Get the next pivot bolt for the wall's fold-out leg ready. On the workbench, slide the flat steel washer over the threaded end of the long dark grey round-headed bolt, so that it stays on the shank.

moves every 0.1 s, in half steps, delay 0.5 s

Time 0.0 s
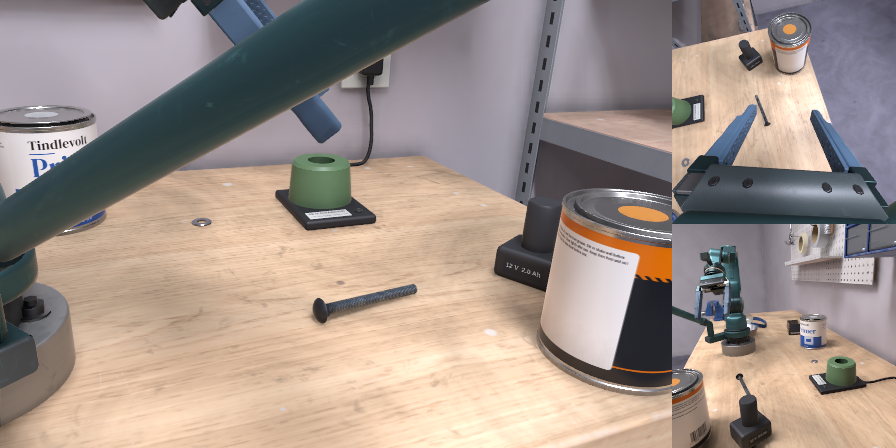C520 R500512350563576516510512401080

hold
R501502503499508504500
R506502506500522508500
R509504511498534512500
R512504514500542515500
R512504514499546516496
R512506514501548517500
R510508516503548518497
R510510516504548516500
R510512516505546516497
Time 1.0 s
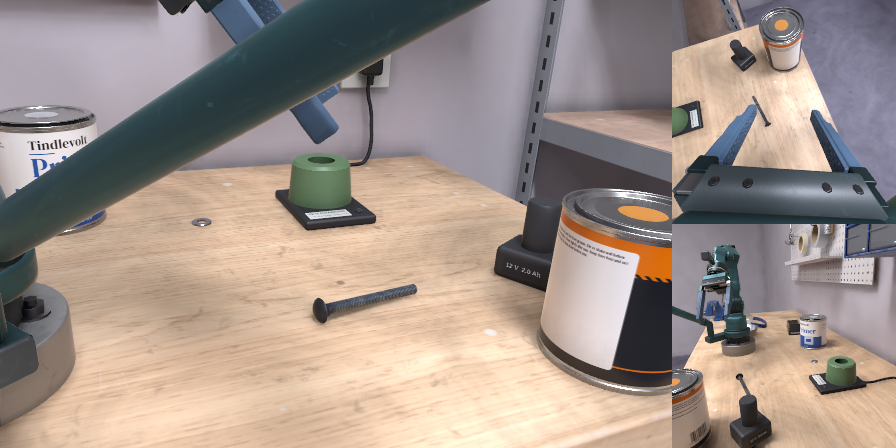C520 R501513351561579507497511401080

R508514515506546514500
R507514517508546515497
R507516517508546515500
R507516519510546516496
R507518519510546514500
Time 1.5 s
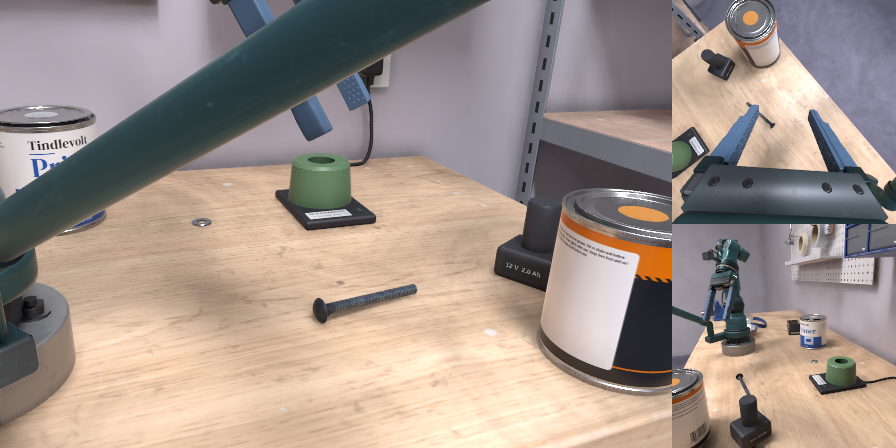C520 R503514355548587487459509409070

R507520519510546514496
R507520517511546512500
R507522517513546512497
R507522519514546510500
R509524519514546509496
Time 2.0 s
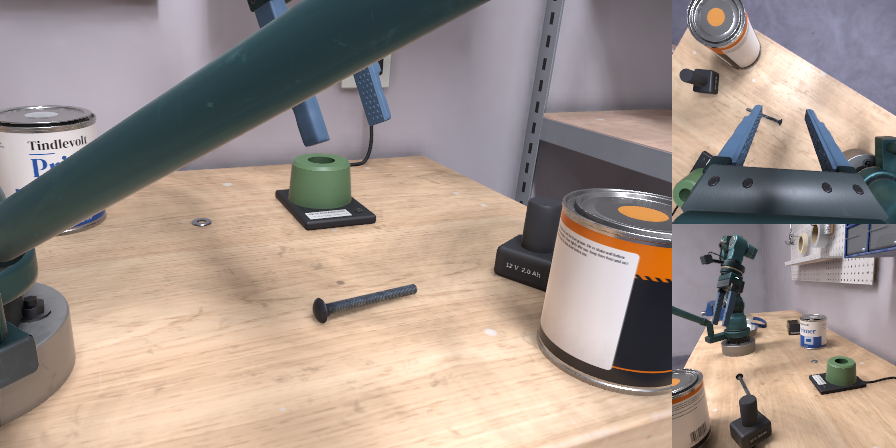C520 R505517358534592479433508426063

R509526519514546509500
R509526519517546507500
R507528519517546507500
R506528521517546505495
R509530519518546503500
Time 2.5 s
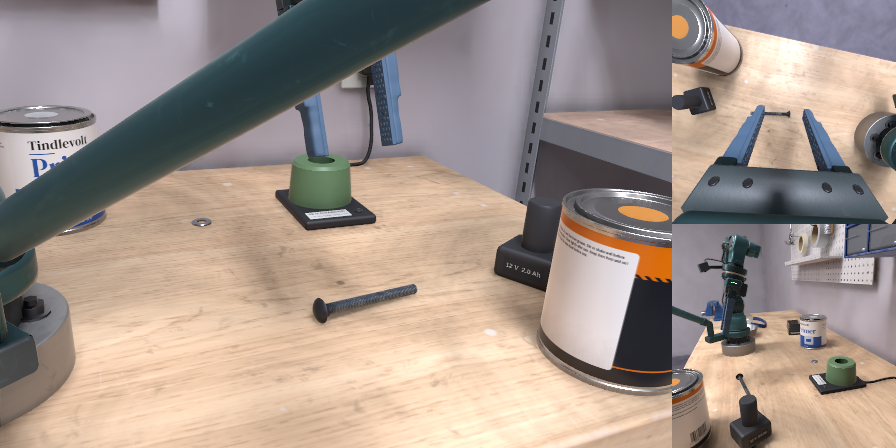C520 R506522362518596479411506454052

R509530519516546503500
R509532519516546501500
R509534519516546501497
R509536519519546500500
R509536518517546499500
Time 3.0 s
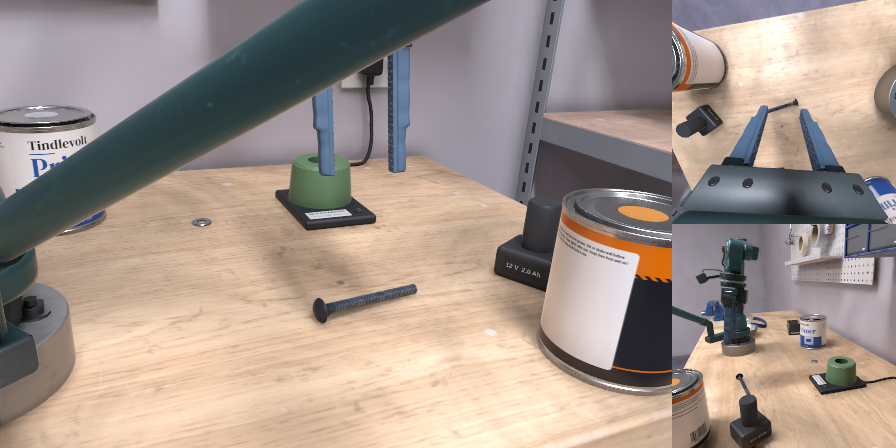C520 R508528366506599487401505490047

R509538518518546497500
R510538516516546495500
R510540516516546495500
R510540514516546495500
R510542514517546493500
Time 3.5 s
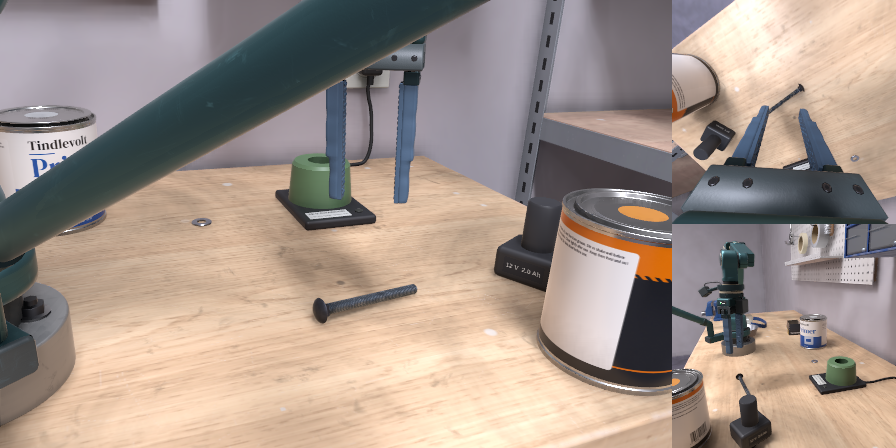C520 R510535370503600497402503521044

R510544514516546490500
R509544511514546490500
R509544511514544490500
R508546509514544490500
R506540506511538491500
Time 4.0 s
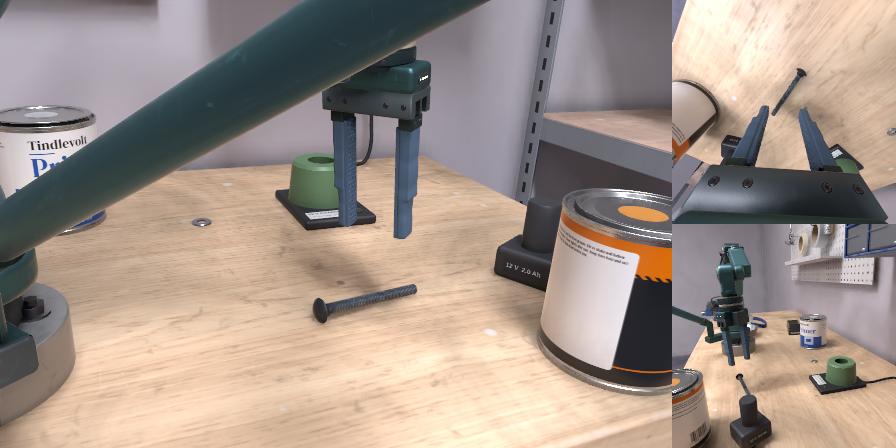C520 R512543373507599508415502553044

R503524503506524494500
R502510501
hold
hold
hold
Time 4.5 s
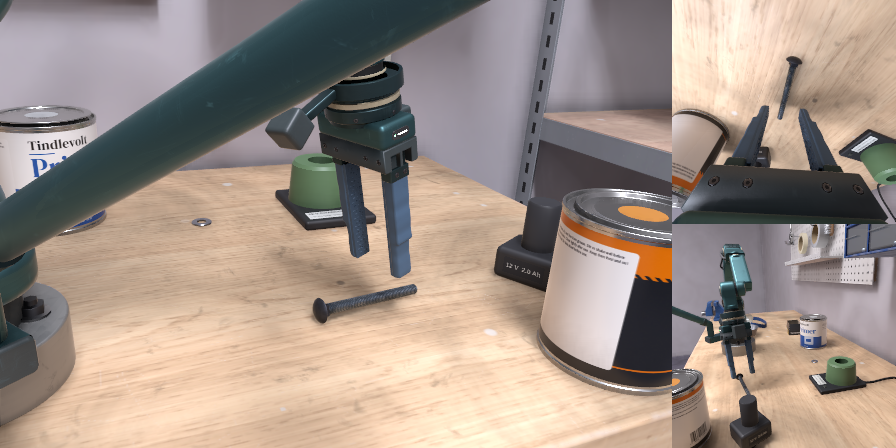C520 R514553376518597514437500578044

R502514501500500500496
R502528501500502500488
R500536500
R500532500500502500492
R500524500
R500516500
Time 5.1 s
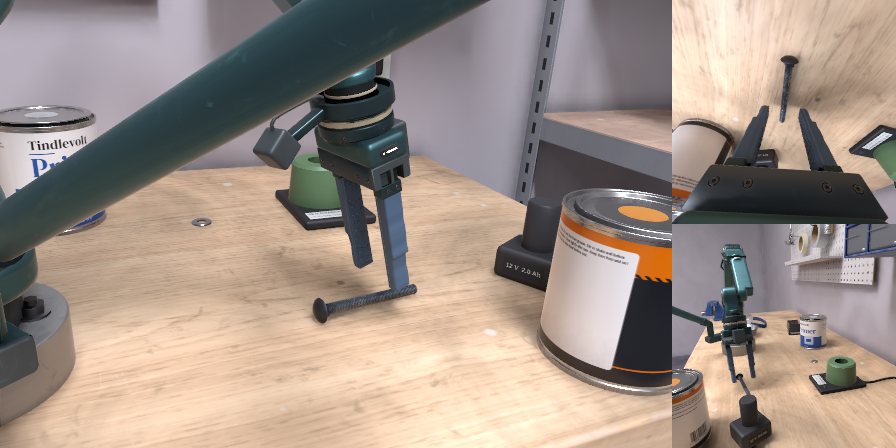C520 R514555376521597515443500582044

hold
R500504500
hold
R500500500500500500476
hold
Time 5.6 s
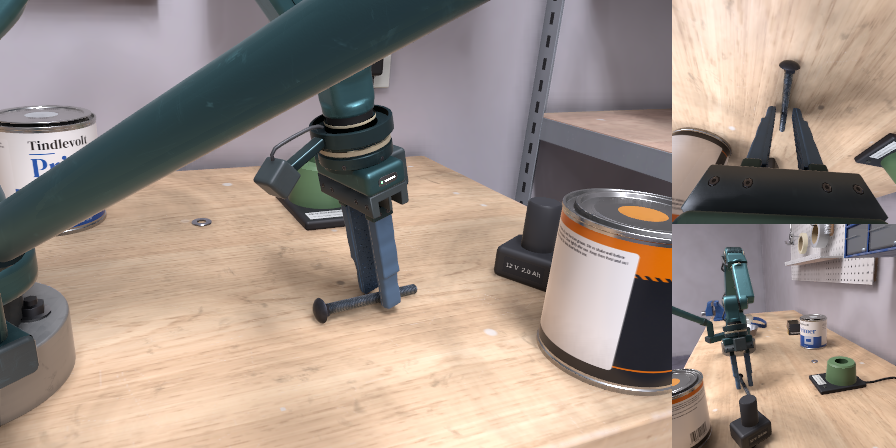C520 R514561376521597514444500583024

hold
hold
R499498502500498500500
R491488510500486500500
R479478521500474500500
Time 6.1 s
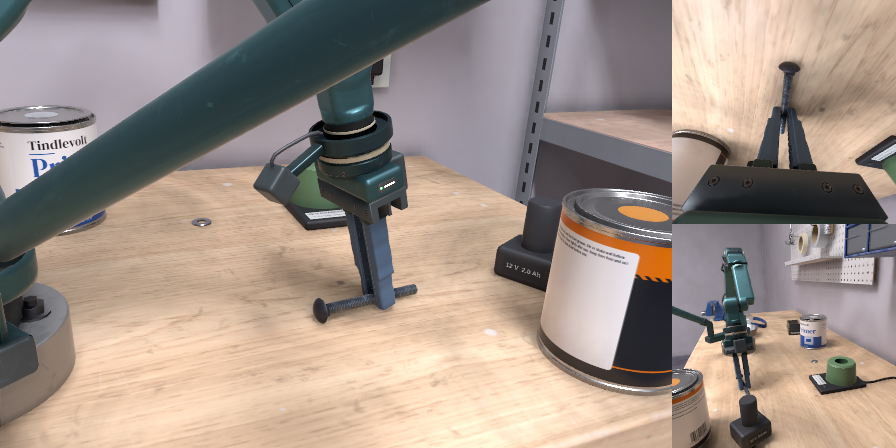C520 R514562376521597514444500583009

R470474530500464500500
R463474537500458500500
R461478538502454501500
R461480538502452501500
R461484538502452501500
R461486538500452500500
R461492538500454500500
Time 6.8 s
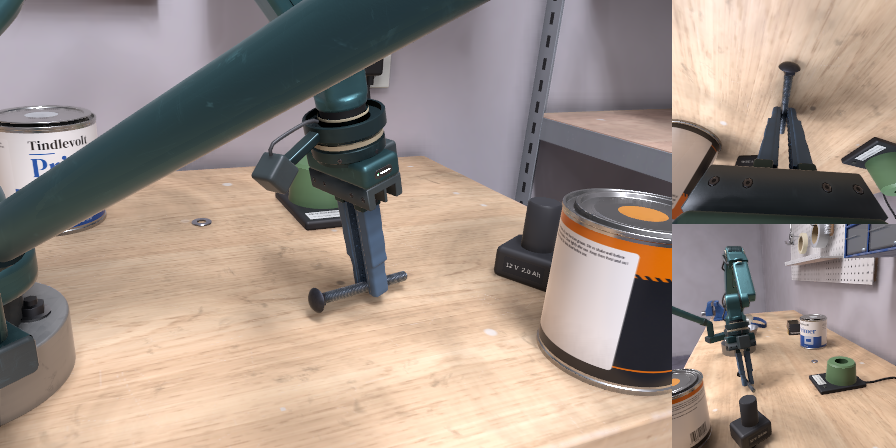C520 R511559379519597517433500574009

R461496538500454500500
R461498538502454501500
R462500536502454501500
R460500536502454501500
R460500536500454500500
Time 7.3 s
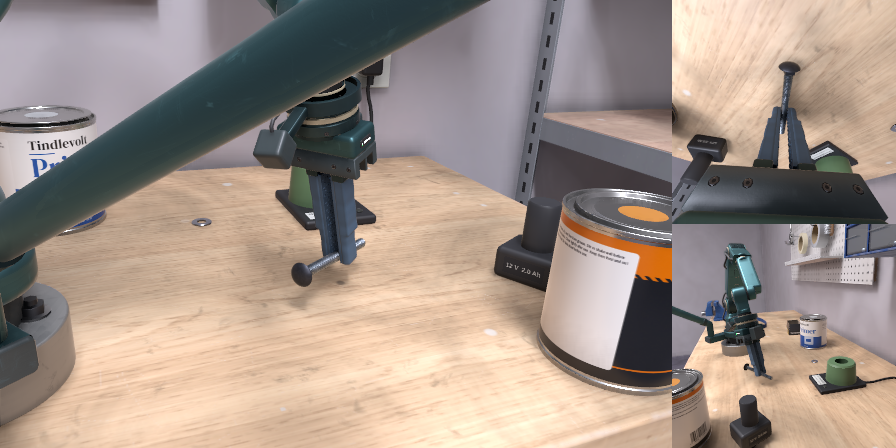C520 R504555387513596523413500550009

R460500536500452500500
R462500534500456500500
R473500525502468501500
hold
hold
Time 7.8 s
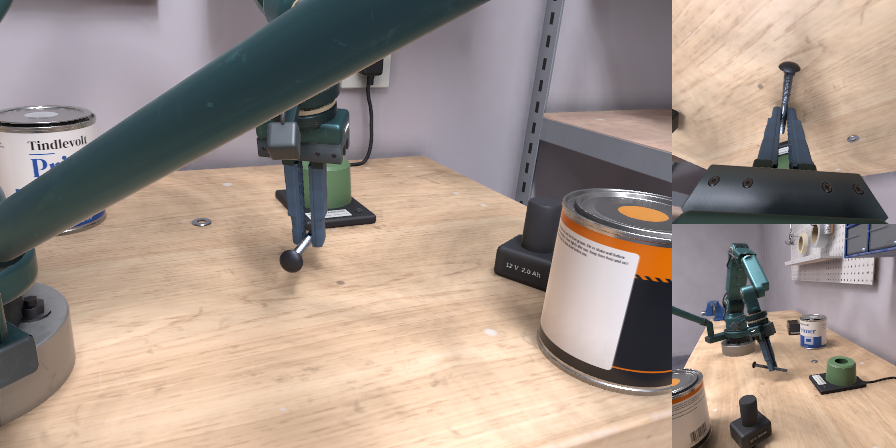C520 R495555395505596526402500518009

hold
hold
R486502510500484500500
R474504523500470500500
R462506534500458500500
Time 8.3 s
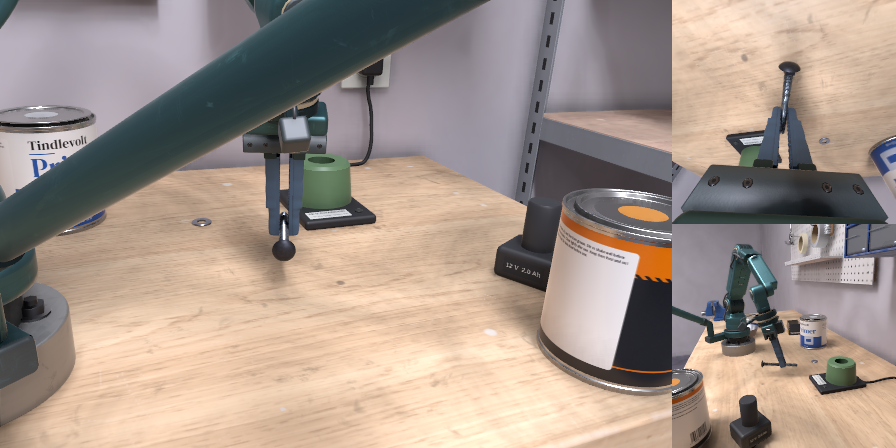C520 R489555401498596527400500490009

R459508538500454500500
R459510538500452500500
R460512536502452501500
R460514536502454501500
R460514536502454501500
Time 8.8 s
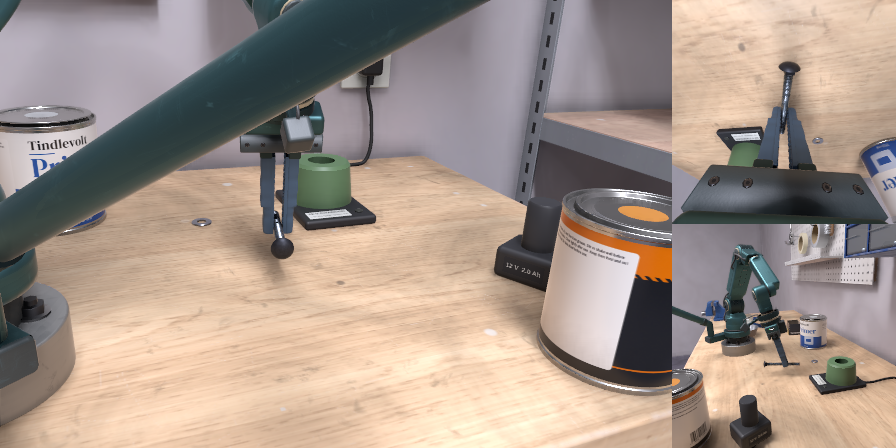C520 R486555403495596527402500480009

R460512536500454500500
R460510534500454500500
R463506532500456500500
R466506529501460503500
R477508520501474503500
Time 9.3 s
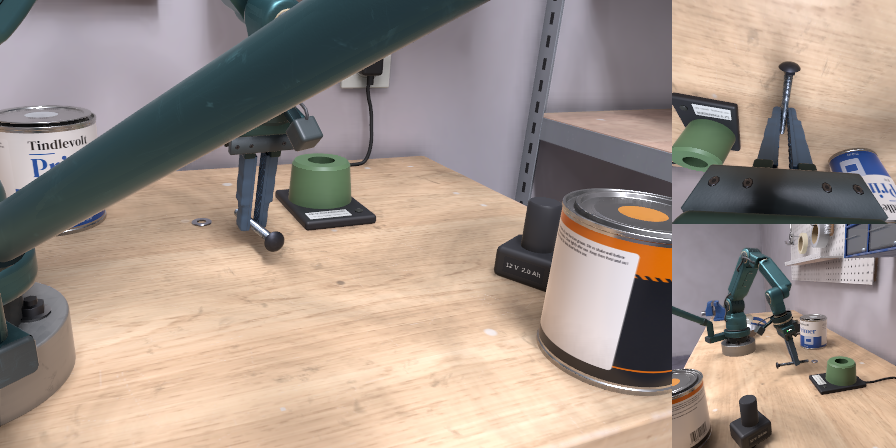C520 R477558411486596523415500448009

R488512511
R497512503500496500500
R499510502501500498530
R500506500
R500502500500500500500
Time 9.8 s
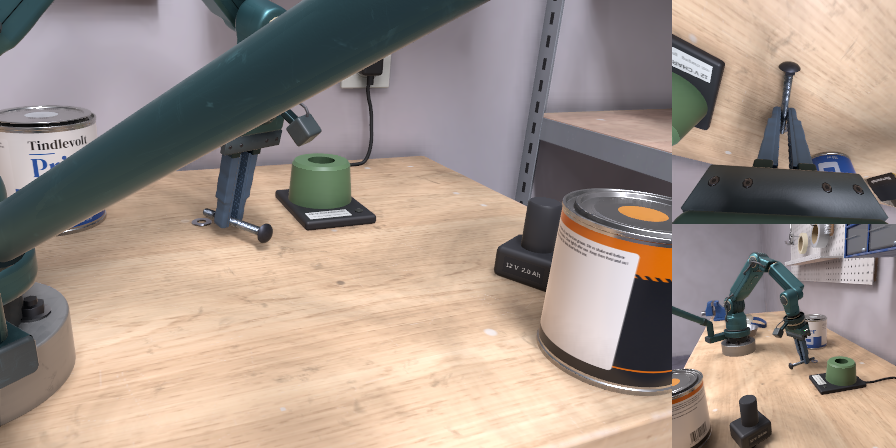C520 R470560418479596518435500424009

hold
R500500500498500499500
R495496503489500488500
R491492508480500475500
R486490510475500467500
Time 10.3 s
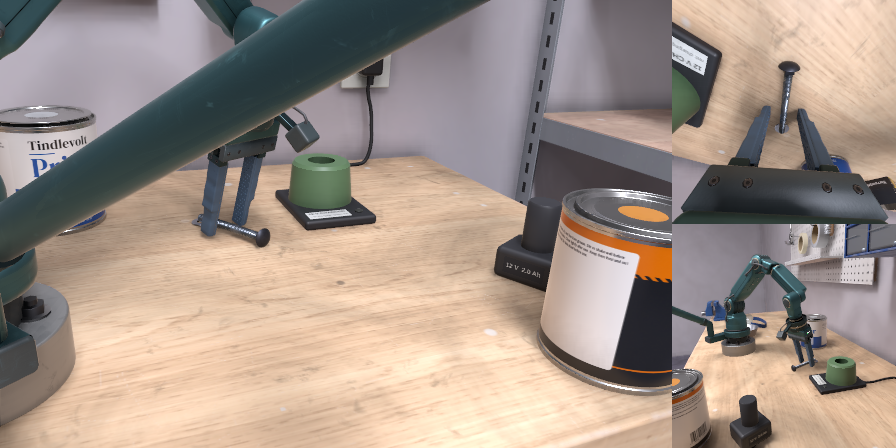C520 R469562419479596517438500422039

R486492512474500463500
R486494512472500462500
R486496512470500461500
R486498512470500461500
R486498512472500462500
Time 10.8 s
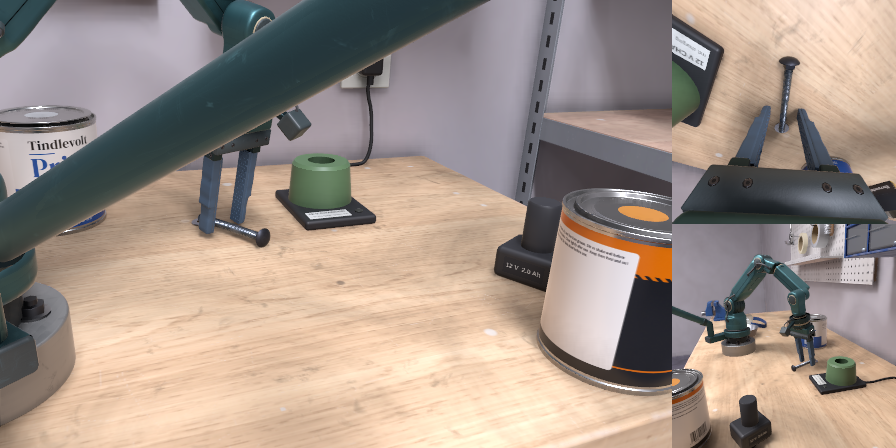C520 R468561419486598510438499421039

R486500512471500464500
R486502512471500464500
R486502512471500464500
R486502510473500465500
R489502507480500475500
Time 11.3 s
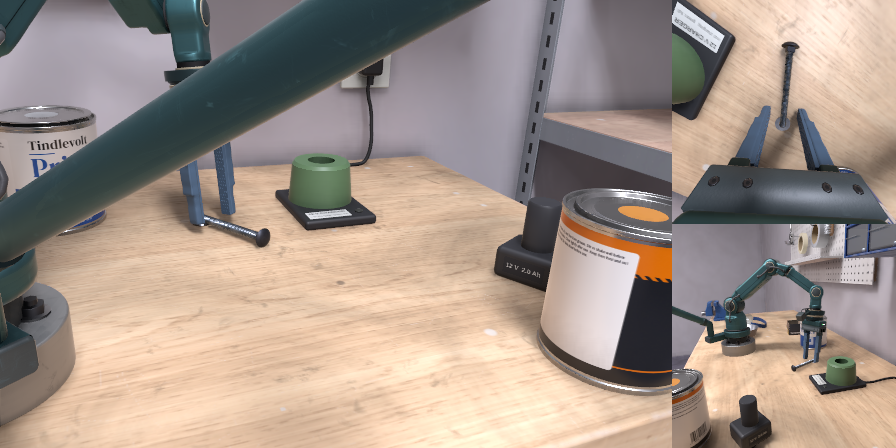C520 R465560422514598489438500421039

hold
hold
hold
hold
R500500500500500500495
